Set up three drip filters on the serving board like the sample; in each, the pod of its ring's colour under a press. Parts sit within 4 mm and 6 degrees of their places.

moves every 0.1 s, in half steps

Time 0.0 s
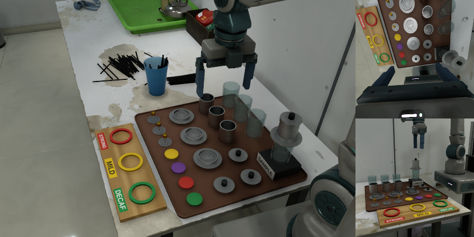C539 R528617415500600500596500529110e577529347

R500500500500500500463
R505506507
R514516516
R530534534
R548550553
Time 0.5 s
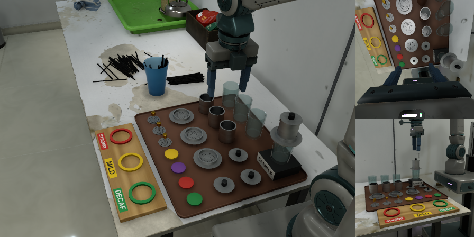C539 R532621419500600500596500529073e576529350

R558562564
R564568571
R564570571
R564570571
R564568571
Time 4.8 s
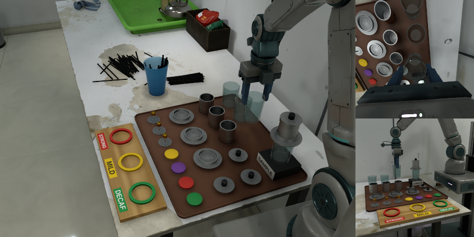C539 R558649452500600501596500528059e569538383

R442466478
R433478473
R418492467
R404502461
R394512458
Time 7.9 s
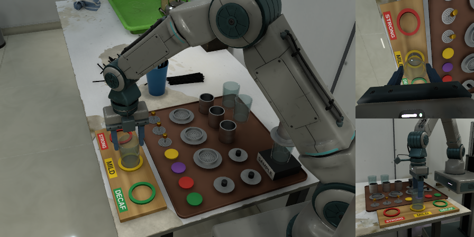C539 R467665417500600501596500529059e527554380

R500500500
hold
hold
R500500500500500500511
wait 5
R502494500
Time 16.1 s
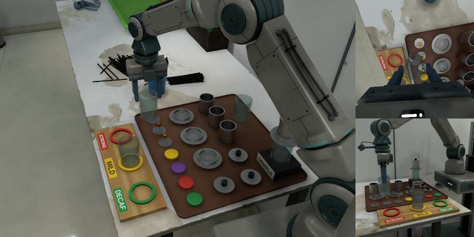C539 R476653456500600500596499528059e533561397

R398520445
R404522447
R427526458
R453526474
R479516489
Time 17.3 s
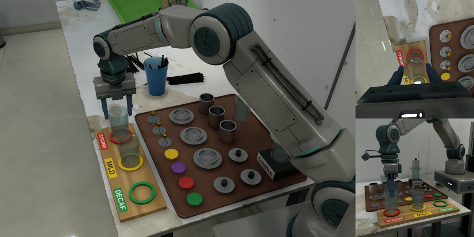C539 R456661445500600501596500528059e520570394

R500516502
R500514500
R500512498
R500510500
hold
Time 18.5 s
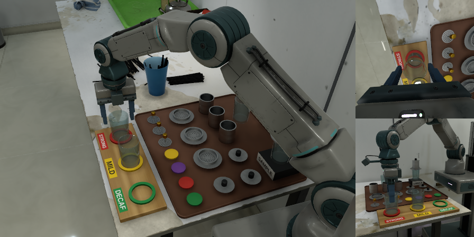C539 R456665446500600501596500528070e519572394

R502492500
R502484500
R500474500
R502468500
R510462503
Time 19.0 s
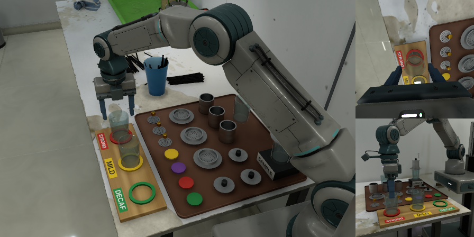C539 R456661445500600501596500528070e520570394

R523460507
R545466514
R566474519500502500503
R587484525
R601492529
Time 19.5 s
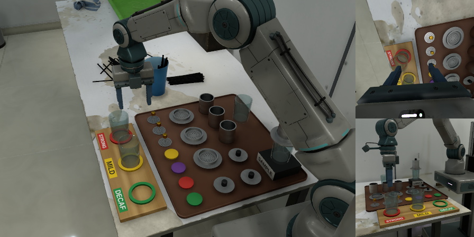C539 R472653450500600501596500527073e528562393

R607498532
R607502532
R607504532
R607504532
R607504532
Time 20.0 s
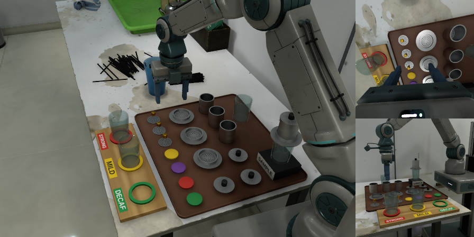C539 R499654458500600501596500527073e542553395

R607504530
R607502532
R607502532500502498500
R607502532
R607506530
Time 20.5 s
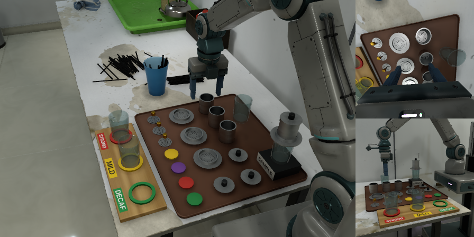C539 R526655465501600501596499526073e554550397

R609504532
R607506532
R605508532500502500500
R597514529
R576518522
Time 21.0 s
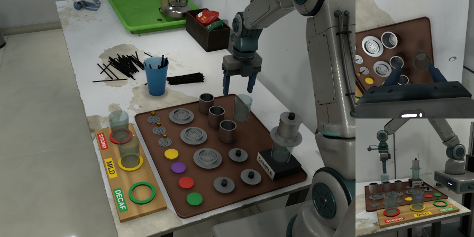C539 R552657472500600500597499525073e565549400

R547522514
R521516507
hold
hold
hold
hold
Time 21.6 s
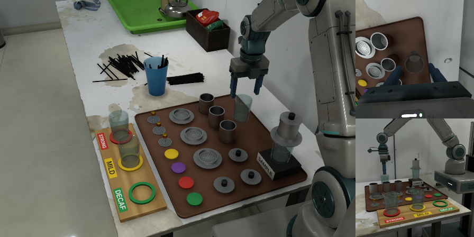C539 R556660474501600500597499525073e568551403

hold
R500506500
R500514500
R500528500
R500536500
R498534500
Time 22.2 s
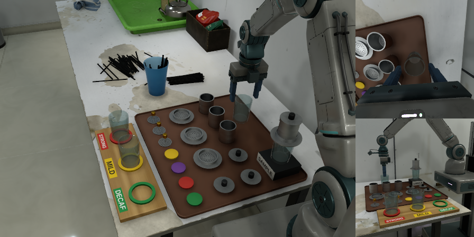C539 R556663474501600500597499525073e567553405

R500526500
R500514500
hold
hold
R500498500500500500484
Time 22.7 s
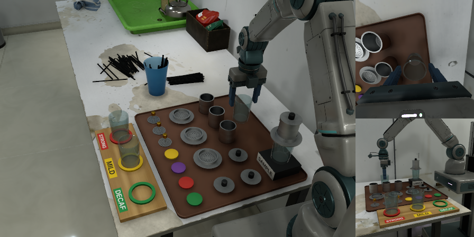C539 R556668474501600500597499525073e567554406

hold
R500500500
R500500500500500500496
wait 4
R500496500
R500490500
R500484500
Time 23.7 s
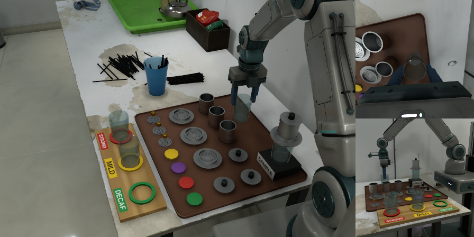C539 R556667474501600500597499525059e567554406

R500478500
R498462498
R497444496
R491432489
R484430482
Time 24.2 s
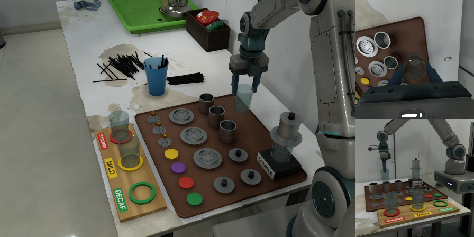C539 R555655472501600500597499525059e568549401

R473438472
R466448463
R457464454
R451476445
R442490436
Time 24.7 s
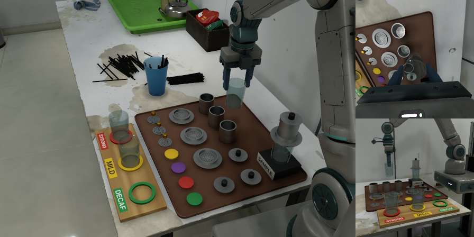C539 R545645461501600500597499525059e566542390

R436500429
R430510420
R422512413
R419512411
R419512411
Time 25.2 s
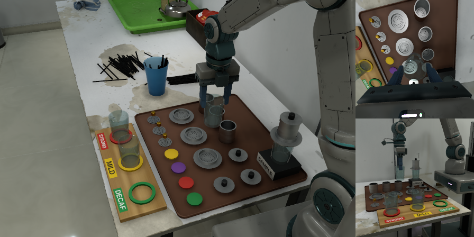C539 R526648441501600501597499525059e561538380

R421514411
R421512411
R419512409
R419512409
R419514411
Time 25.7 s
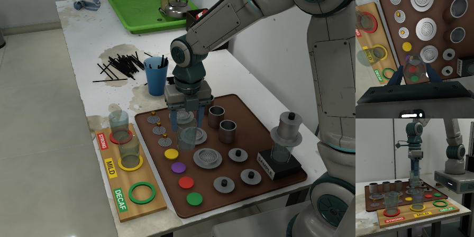C539 R505651419500600501597499525059e555537372

R419514411
R421514411
R421514411
R420516413
R426520418
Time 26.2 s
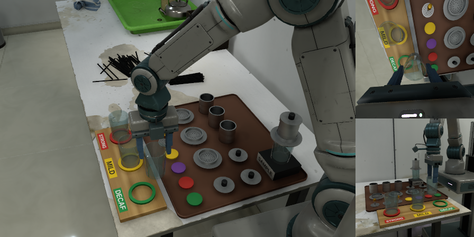C539 R484655397500600501597499525059e545539368

R444526436
R465526459
R484516482
hold
hold
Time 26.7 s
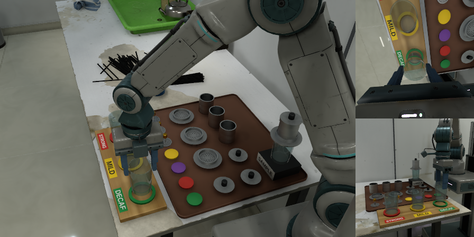C539 R478660389500600500597500525059e538542366

hold
hold
R500508500
R500516500
R500520500
R500516500
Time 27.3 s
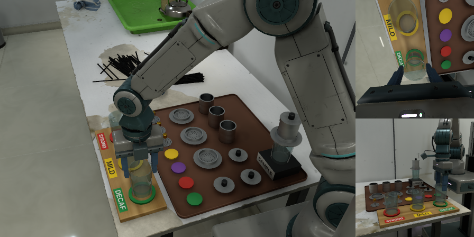C539 R478662389500600500597500525059e537543367

R500514500
R500514500
R502510500
hold
hold
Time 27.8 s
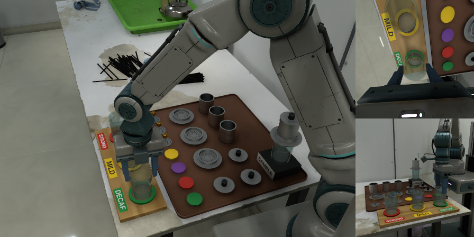C539 R478665390500600500597500525059e535544368

hold
R500500500500500500511
hold
hold
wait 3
R500492500
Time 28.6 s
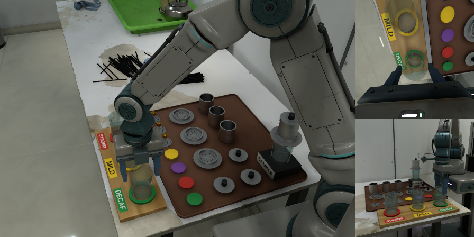C539 R478665390500600500597500525070e535544368

R500484500
R500474500
R502468500
R506460503
R511454507
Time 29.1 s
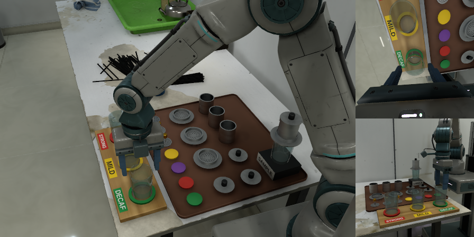C539 R478659390500600500597500525070e539541366

R522460519
R535474529500500500503
R549494539
R561508546
R570524553
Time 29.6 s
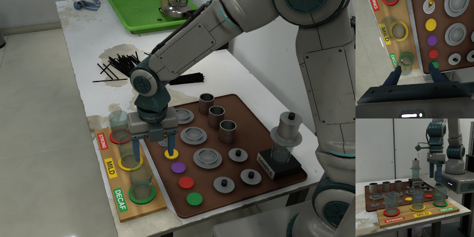C539 R488654397500600500597500525073e547538366

R577536558500498500500
R581542561
R583544563
R581544563
R581546563
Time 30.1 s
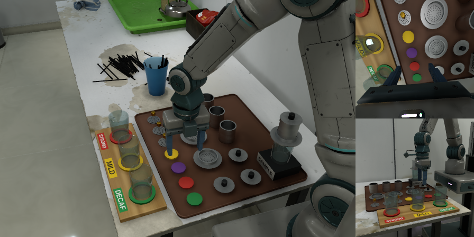C539 R506663410500600500597500526073e551539374

R579550561
R573550556
R553546539
R531536524
R513520510
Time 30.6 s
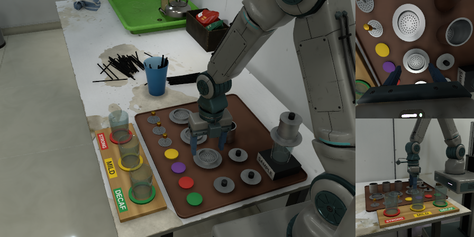C539 R523675423500600500596500526073e553543385

hold
R502500500
hold
hold
R500510500
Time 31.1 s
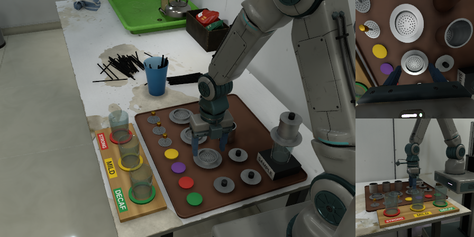C539 R524677424500600500596500526073e553544386

R500522500
R500530500
R500530500
R500520500
hold
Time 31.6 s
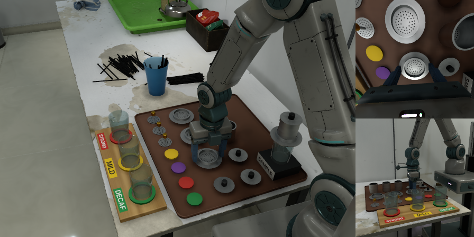C539 R524683424500600500597500526073e550547390

hold
R500498500500500500484
hold
hold
R500500500500500500496
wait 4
R500496500
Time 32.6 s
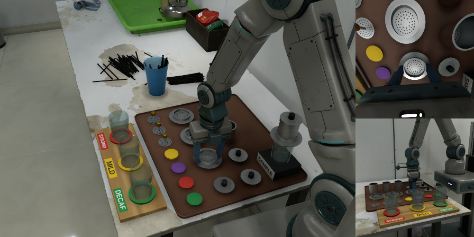C539 R524683424500600500597500526059e550547390

R500492500
R500486500
R500480500
R496464498
R489448495
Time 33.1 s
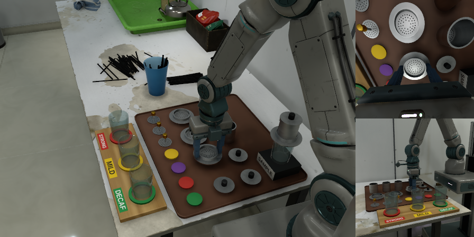C539 R524677424500600500597500526059e552545387

R474440487
R458440481
R441444472
R426448464
R411454456
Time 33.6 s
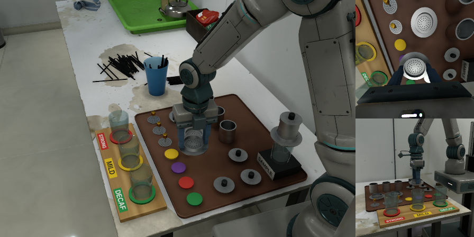C539 R510663417500600500597500526059e552539377

R401458453
R397462451
R397466451
R397470451
R401476453
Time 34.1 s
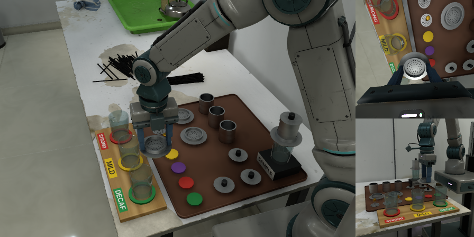C539 R484654405500600500597499526059e544540371

R424490464
R451502476
R477506489
hold
hold
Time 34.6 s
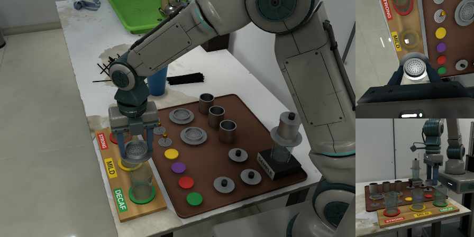C539 R475654401500600500597500526059e538543370

hold
hold
R504502484
R510504467
R514506451
R517508448
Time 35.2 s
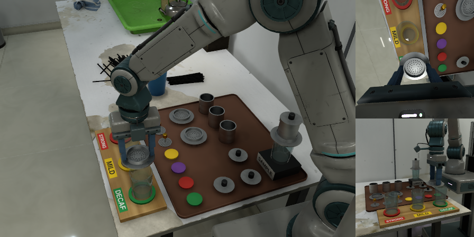C539 R476654396500600501597500526059e540541368

R511512459
R508514473
R504514488
R502514496
R500514500
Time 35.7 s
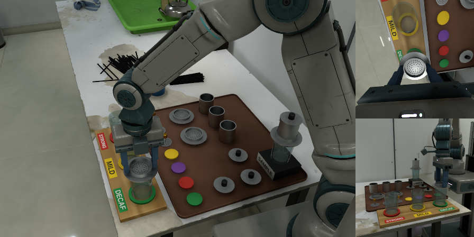C539 R478658389500600500597500526059e539541366

R500514500
R500510500
hold
hold
hold
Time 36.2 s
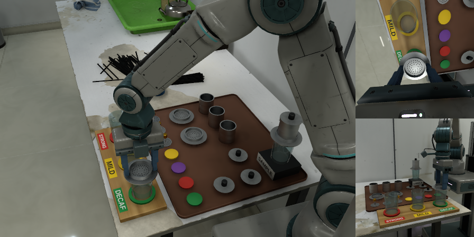C539 R478660389500600500597500526059e538542366

R500500500500500500510
R500500500500500500509
hold
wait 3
R500496500
R500490500
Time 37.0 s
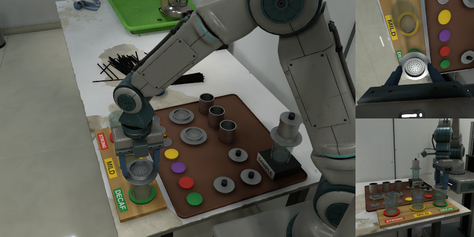C539 R478660389500600500597500526068e538542366

R500484500
R502482502
R507474511
R513470522
R528478546
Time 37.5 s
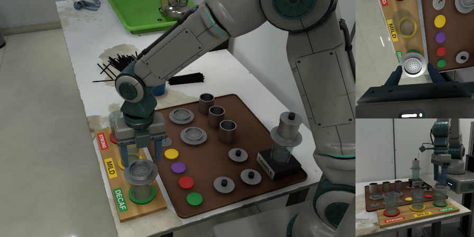C539 R479654392500600500597500526068e542540365

R541494570500500500504
R553510589
R558522598
R561530603
R561532603500498500500
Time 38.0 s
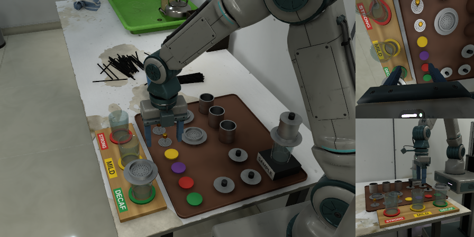C539 R493658415500600500596500526072e546541374

R561534603
R562534601
R560536600
R558538598
R553544589
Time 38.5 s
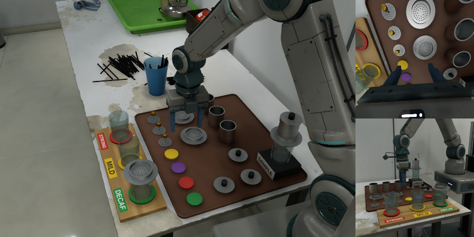C539 R509667440500600500596500527072e548547389

R545548574
R530548548
R517542528
R507526511
hold
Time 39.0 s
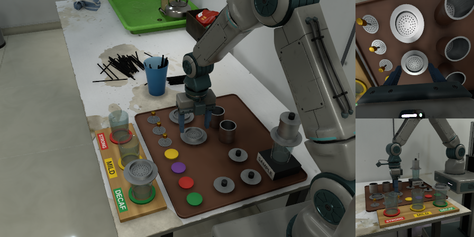C539 R515676450500600500596500527072e548554399

hold
hold
hold
R500510500
R500522500
R500532500
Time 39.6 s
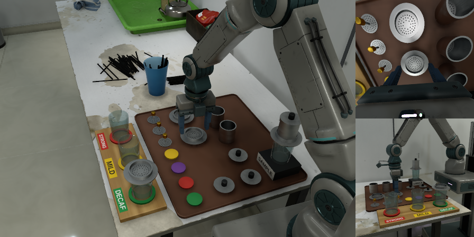C539 R515678449500600500596500527072e547555400

R498530500502498500500
R500520498
hold
hold
R500498500500500500485
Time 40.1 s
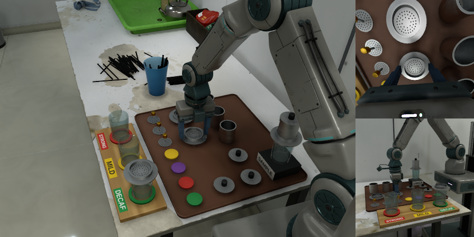C539 R514683449500600501596499528072e546557401

hold
hold
R500500500500502500496
hold
hold
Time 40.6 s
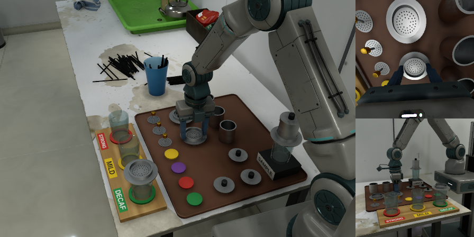C539 R514683449500600501596499528059e546557401

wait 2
R500496500
R500490500
R500484500
R500480500
R496466499
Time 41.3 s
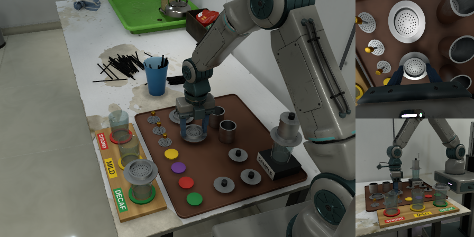C539 R514679449500600501596499527059e547556400

R488450496
R473438488
R458440482
R439444474
R423448468
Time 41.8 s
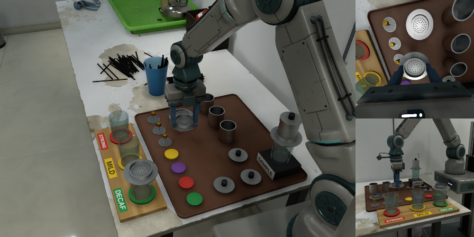C539 R504665445500600501596499527059e546550393

R408454462
R398458459
R393462456
R393466456
R395470456
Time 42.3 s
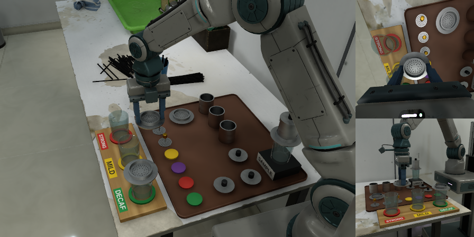C539 R478655435501600501596499527059e537551386

R400476459
R422490466
R448504477
R475508491
hold
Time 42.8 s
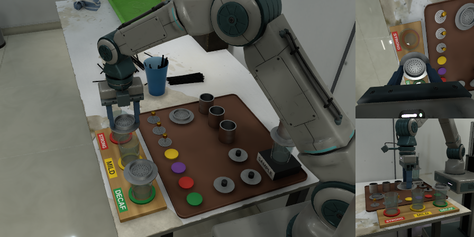C539 R463654429500600501596499527059e528555384

hold
hold
hold
hold
R506500485
R512502467
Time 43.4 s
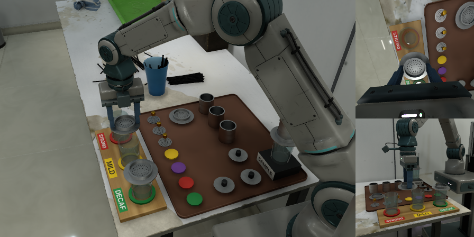C539 R464654427500600501596499527059e528555384

R516506452
R517510448
R511512459498498500500
R508510473
R505512491
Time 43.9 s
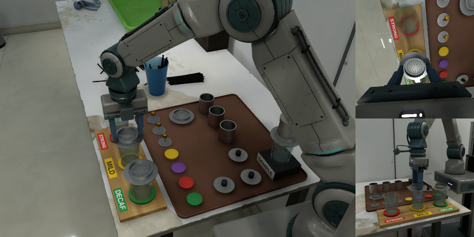C539 R467657417500600501596500528059e531551379

R502514496
R500516500
R500514500
R500510500
hold
